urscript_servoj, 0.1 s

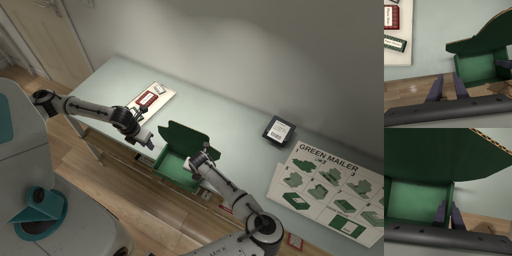R joints 87 40 -109 104 71 -64 66, 484 -167 832, 20 3 -98, 8 -100 -2, 15. L joints 78 34 -83 113 69 -87 81, 453 91 924, 22 -8 -97, 6 -99 9, 30. Torso joints 388. Base. Camera 131 -315 1776, 49 28 -83, 51 -86 2
servoj([1.5142, 0.6932, -1.9097, 1.8150, 1.2363, -1.1110, 1.1503]) # right
rq_move(224) # right
servoj([1.3549, 0.5950, -1.4433, 1.9648, 1.2098, -1.5196, 1.4207]) # left
rq_move(195) # left
set_torso([0.388])
set_base([0.000, 0.000, 0.0000])

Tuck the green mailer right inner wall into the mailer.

servoj([1.5066, 0.6485, -1.9027, 1.7503, 1.2504, -1.1170, 1.1253]) # right
rq_move(255) # right
servoj([1.3305, 0.7003, -1.4017, 2.0265, 1.2414, -1.4565, 1.3754]) # left
